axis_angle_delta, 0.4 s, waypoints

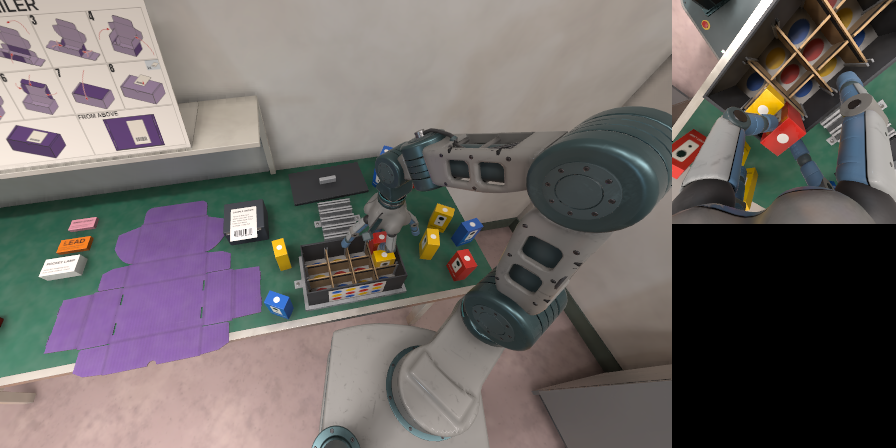R 400 94 119, 0 0 -100, 95 30 0, 27, tips 0 -23 157, 97 0 156, 0 23 157, -97 0 156. Base. Head 6 56. Camera 11 171 742, 56 6 -83, 11 -99 0

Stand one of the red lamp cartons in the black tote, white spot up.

position: -0.1 0.0 -0.2; rotation: 0.28 -0.13 0.95 0.5; gripper: 1.2; thumb: 0.0 0.3 -0.1; index: 0.1 0.0 -0.1; middle: 0.0 -0.4 -0.2; ring: 0.0 0.0 0.0
head: -0.2 -0.1
